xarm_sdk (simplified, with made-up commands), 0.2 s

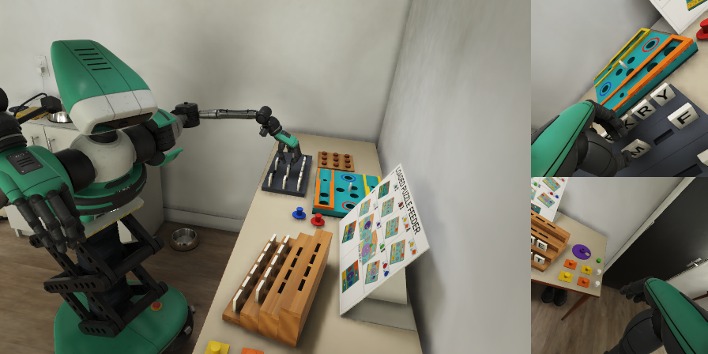R 438 -348 366, 0 0 -100, 100 0 0, 96, tips 15 -12 123, 21 106 124, 4 106 125, -13 107 122, -28 104 102. L 399 631 87, 4 11 -99, -94 -34 -7, 19, tips 15 -30 124, 24 -64 125, 6 -64 125, -10 -40 66, -21 -39 60. Base. Camera 972 -601 755, -42 77 -48, 86 51 7
right.set_servo_cartesian([437.7, -347.9, 366.3, -179.8, 0.0, 90.0])
right.set_gripper_position(850)
right.move_thumb(14.9, -12.0, 123.1)
right.move_index(21.1, 105.6, 124.2)
right.move_middle(3.9, 106.3, 125.3)
right.move_ring(-12.6, 106.7, 121.6)
right.move_little(-28.2, 104.4, 102.2)
left.set_servo_cartesian([399.0, 630.9, 87.2, -175.8, 5.4, -69.8])
left.set_gripper_position(171)
left.move_thumb(14.6, -29.7, 124.5)
left.move_index(23.8, -64.0, 125.5)
left.move_middle(6.0, -63.9, 125.1)
left.move_ring(-10.0, -40.4, 65.9)
left.move_little(-21.1, -39.3, 59.7)
base.move(0.0, 0.0, 0.0)

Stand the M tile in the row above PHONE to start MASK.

right.set_servo_cartesian([437.6, -348.0, 366.1, -179.8, 0.0, 90.1])
left.set_servo_cartesian([399.8, 630.9, 84.3, -175.8, 5.4, -69.7])
left.set_gripper_position(169)
left.move_thumb(14.6, -29.5, 124.5)
left.move_index(23.8, -64.1, 125.5)
left.move_middle(6.0, -64.0, 125.1)
left.move_ring(-10.0, -40.3, 65.8)
left.move_little(-20.8, -39.3, 59.8)
base.move(0.0, 0.1, 0.0)
